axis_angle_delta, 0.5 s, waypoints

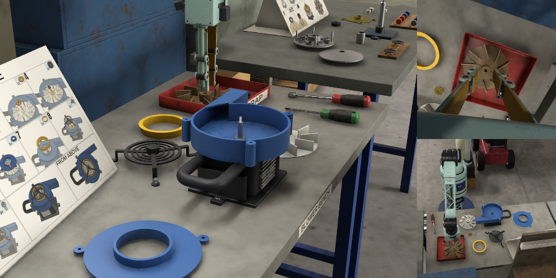R 779 -521 68, 0 0 -100, -36 -93 0, 42. Base. Camera 817 1106 603, -3 -92 -40, -100 3 0

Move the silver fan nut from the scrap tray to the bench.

position: -3.0 -1.5 0.7; rotation: 0.00 0.01 1.00 39.7; gripper: 2.4
base: 0.0 0.0 0.0
